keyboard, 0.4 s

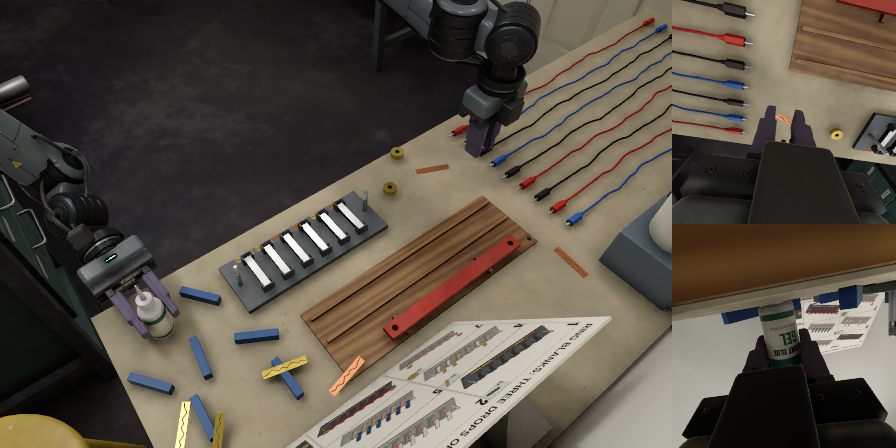R -260 658 326, 66 28 -70, 73 -1 69, 38. L 249 605 631, 1 100 0, -80 0 -60, 22. Base. Camera 710, 0 80 60, 100 0 0

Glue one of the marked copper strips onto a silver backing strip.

R> d6 r45 w2 i9 e3 l8 x8
